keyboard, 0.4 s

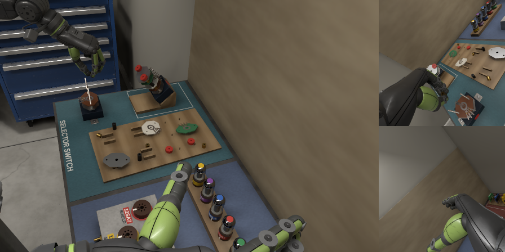R 64 247 162, 56 14 82, 83 -6 -55, 96, tips 15 -12 123, 21 106 124, 4 106 125, -13 107 122, -28 104 102. L -250 532 767, 9 100 4, -100 9 -3, 2, tips 15 -38 124, 24 -53 125, 6 -57 125, -10 -43 55, -22 -42 51. Base. Camera 684, 6 69 72, 100 -9 0

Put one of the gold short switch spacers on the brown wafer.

R> a1 L> a27 f13 w11 k2 q1 j1 x2
